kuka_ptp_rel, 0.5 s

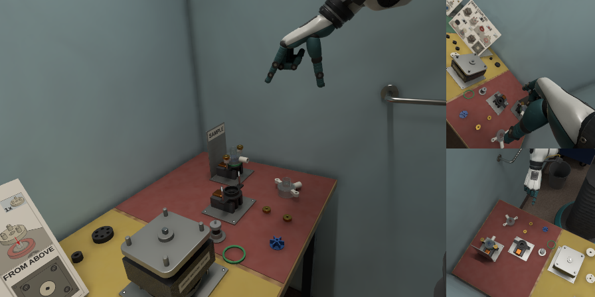R joints 8 110 127 91 -44 25, 448 -348 412, 12 -1 -99, 94 31 11, 72, tips 15 -12 123, 16 105 124, 6 44 74, -10 40 66, -22 39 60. Torso joints 372. Base. Camera 232 261 526, 53 -75 -40, -83 -55 -7

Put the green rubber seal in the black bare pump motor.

PTP_REL {A1 2.20, A2 -20.60, A3 -3.09, A4 -9.12, A5 -9.48, A6 -14.38}
GRIP(71.7)
